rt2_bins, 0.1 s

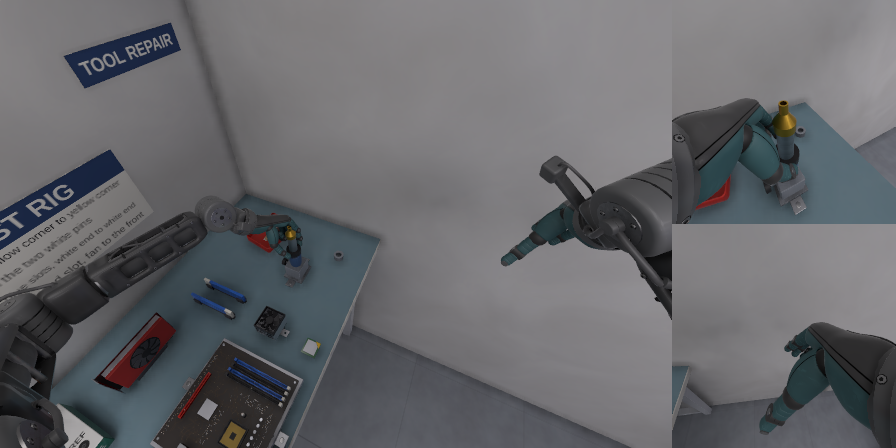R 638 -37 1162, -1 29 -96, 96 -26 -9, 96, tips 15 -12 123, 21 106 124, 4 106 125, -13 107 122. L 517 410 921, 2 -50 -87, -100 -5 1, 20, tips 16 -23 124, 15 -72 125, 7 -44 65, -10 -41 57. Base. Camera 223 47 1527, 53 40 -75, 60 -80 0

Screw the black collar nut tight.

0 128 128 128 128 128 128 0 128 128 128 128 128 128 128 128 128 128 128 128 128 129 128 127 128 103 243 128 128 128 128 128 128 128 128 128 128 128 128 128 128 128
